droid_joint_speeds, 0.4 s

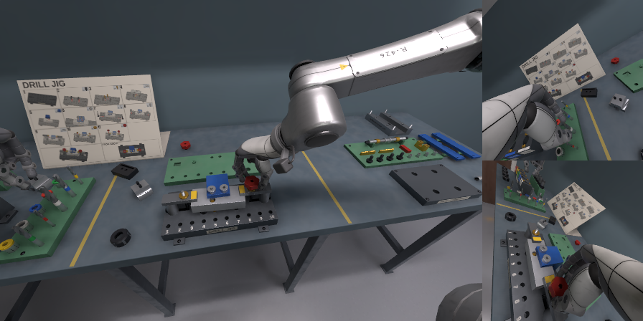R joints 112 70 -99 131 -100 44 -129, 453 -89 115, 1 0 -100, 74 67 0, 33, tips 14 23 135, 26 74 136, 7 70 136, -11 44 71. L joints 103 110 -85 127 -95 71 -125, 462 380 192, 0 0 -100, -97 -23 0, 6, tips 16 -34 134, 17 -67 135, 7 -47 80, -11 -43 71. Torso joints 619. Base. Head -9 41. Camera 137 -12 465, 74 -12 -66, -16 -99 0

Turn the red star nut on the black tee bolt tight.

[0.08, -0.13, 0.07, 0.10, -0.23, 0.40, 0.85, 0.86, 0.002, 0.022, -0.005, -0.003, -0.015, -0.002, -0.001, -0.007, -0.002, 0.000, 0.000, -0.011, 0.00, 0.00, 0.00, 0.00, 0.00, 0.00, 0.00, 0.94, 0.000, 0.000, 0.000, 0.000, 0.000, 0.000, 0.000, 0.000, 0.000, 0.000, 0.000, 0.000, 0.000, 0.000, 0.000, 0.000, 0.00, 0.00]
